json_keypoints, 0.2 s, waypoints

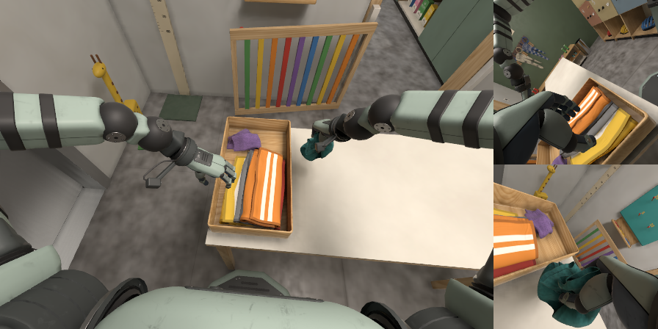R 549 -170 141, -6 -1 -100, 93 35 -6, 9, tips 13 20 105, 18 42 105, 3 42 106, -11 40 102. L 376 106 175, 1 -7 -100, 3 100 -7, 46, tips 13 -10 105, 17 -69 105, 3 -69 105, -10 -69 102. Base. Head 5 58. Camera 123 6 686, 52 5 -85, 9 -100 0
{"right": {"points": [555.9, -168.5, 260.5, 535.4, -175.4, 141.5, 562.6, -165.1, 139.8], "thumb": [13.4, 20.2, 104.7], "index": [17.7, 41.6, 105.3], "middle": [3.2, 42.1, 105.6], "ring": [-11.0, 40.1, 102.5]}, "left": {"points": [374.4, 114.3, 295.0, 376.8, 138.8, 173.0, 374.9, 72.8, 177.7], "thumb": [12.8, -10.0, 104.7], "index": [17.5, -68.6, 105.5], "middle": [3.1, -68.8, 105.4], "ring": [-10.2, -69.2, 101.9]}, "base": [0.0, 0.0, 0.000], "head": [0.087, 1.013]}

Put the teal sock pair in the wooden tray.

{"right": {"points": [588.1, -143.7, 261.6, 570.5, -150.0, 142.6, 589.7, -142.9, 141.2], "thumb": [14.1, 37.6, 100.1], "index": [16.7, 32.5, 101.6], "middle": [3.7, 37.5, 103.4], "ring": [-10.5, 38.4, 101.8]}, "left": {"points": [374.4, 114.4, 295.1, 376.8, 139.1, 173.1, 374.9, 72.8, 177.8], "thumb": [12.9, -9.7, 105.0], "index": [17.9, -68.9, 105.5], "middle": [3.2, -68.9, 105.4], "ring": [-10.1, -69.0, 101.7]}, "base": [0.0, 0.0, 0.001]}
